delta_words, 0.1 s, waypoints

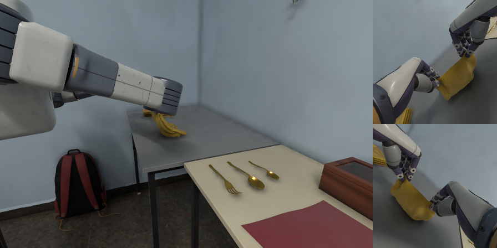R -142 221 899, 36 88 31, 67 -48 57, 0, tips 16 39 125, 21 54 127, 4 54 126, -13 47 122, -27 49 109. L -182 221 1016, 47 88 -2, -88 47 2, 0, tips 16 -39 125, 21 -55 127, 3 -52 126, -13 -47 121, -28 -49 109. Camera 1142, 0 31 95, 100 0 0

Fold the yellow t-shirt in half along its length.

R left 13 down 15 near 5 close 1t503532484i499479491m501490494r500500500l499500500 L left 13 down 15 near 5 tipaway 0t502469485i498522490m502509494r500499501l500500500
